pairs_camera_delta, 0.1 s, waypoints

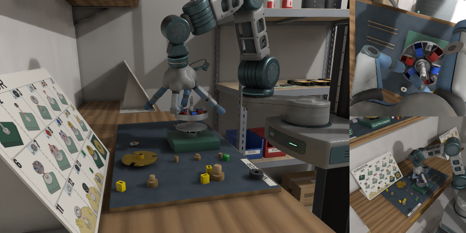R 26 -11 829, 10 87 48, -30 49 -82, 22, tips 0 -21 127, 124 0 138, 0 20 128, -124 0 138. Base. Camera 1154, -2 -97 -24

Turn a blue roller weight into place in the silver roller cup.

position x=-1 y=+1 z=+1 rotation rx=-0.4 ry=+0.0 rz=+0.1 grip=-1 thumb thumb_x=+0 thumb_y=+1 thumb_z=+0 index index_x=+0 index_y=+0 index_z=+0 middle middle_x=+0 middle_y=+0 middle_z=+0 ring ring_x=+0 ring_y=+0 ring_z=-1 | base forward=+1 left=+0 turn_left=+0.0
